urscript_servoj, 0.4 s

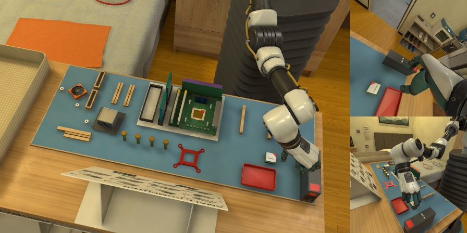R joints 50 7 56 37 -88 -60, 627 -199 133, 0 0 -100, 50 87 0, 56, tips 15 11 125, 23 82 126, 7 82 125, -10 40 66, -22 39 60. Torso joints 454. Base. Camera 1021 -713 1113, -53 16 -83, 22 97 5
servoj([0.8737, 0.1171, 0.9719, 0.6477, -1.5375, -1.0468])
rq_move(107)
set_thumb([0.015, 0.011, 0.125])
set_index([0.023, 0.082, 0.126])
set_middle([0.007, 0.082, 0.125])
set_ring([-0.010, 0.040, 0.066])
set_little([-0.022, 0.039, 0.060])
set_torso([0.454])
set_base([0.000, 0.000, 0.0000])

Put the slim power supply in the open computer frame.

servoj([0.8690, 0.1227, 0.9804, 0.6550, -1.5399, -1.0466])
rq_move(108)
set_thumb([0.015, 0.012, 0.124])
set_middle([0.006, 0.082, 0.125])
set_little([-0.021, 0.039, 0.060])
set_base([0.010, 0.013, 0.1027])
